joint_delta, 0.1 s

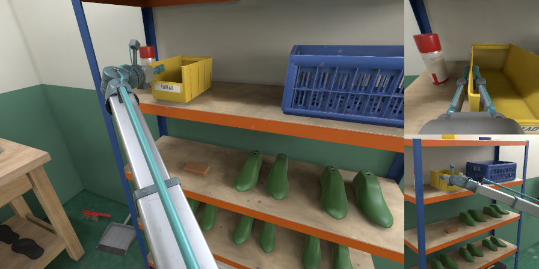R joints 39 111 254 254 -74 -54 -117, 754 -796 1331, 0 -100 0, -100 0 2, 3. Torso joints 495. Base. Camera 288 -128 1467, 36 -81 -47, -92 -39 -3

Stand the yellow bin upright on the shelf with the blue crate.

R503493500500493506505497 B500500500
